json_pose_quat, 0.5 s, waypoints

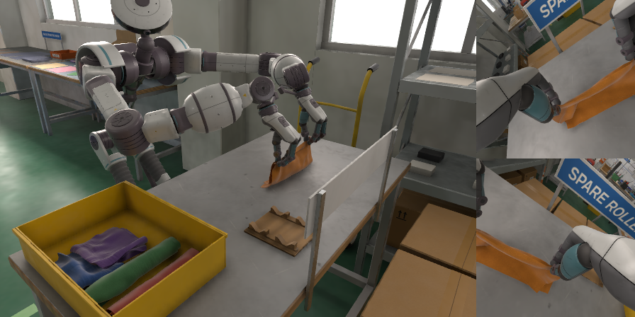R 869 -16 958, -13 0 -99, 99 1 -13, 0, tips 20 48 153, 27 65 155, 6 62 154. L 851 209 963, -12 0 -99, -99 -1 12, 0, tips 22 -52 151, 29 -69 154, 6 -65 152. Base. Camera 1429 -954 1465, -57 71 -42, 78 63 1
{"right": {"position": [0.869, -0.016, 0.958], "rotation": [0.047, -0.703, -0.708, 0.049], "gripper": 0.000, "thumb": [0.020, 0.048, 0.153], "index": [0.027, 0.065, 0.155], "middle": [0.006, 0.062, 0.154]}, "left": {"position": [0.851, 0.209, 0.963], "rotation": [0.045, 0.709, -0.703, -0.044], "gripper": 0.000, "thumb": [0.022, -0.052, 0.151], "index": [0.029, -0.069, 0.154], "middle": [0.006, -0.065, 0.152]}, "base": [0.000, 0.000, 0.000]}

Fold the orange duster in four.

{"right": {"position": [0.877, -0.016, 0.948], "rotation": [0.049, -0.702, -0.708, 0.053], "thumb": [0.025, 0.078, 0.141], "index": [0.029, 0.042, 0.145], "middle": [0.007, 0.055, 0.150]}, "left": {"position": [0.851, 0.208, 0.947], "rotation": [0.050, 0.708, -0.702, -0.049], "thumb": [0.025, -0.073, 0.142], "index": [0.029, -0.052, 0.147], "middle": [0.006, -0.062, 0.150]}}
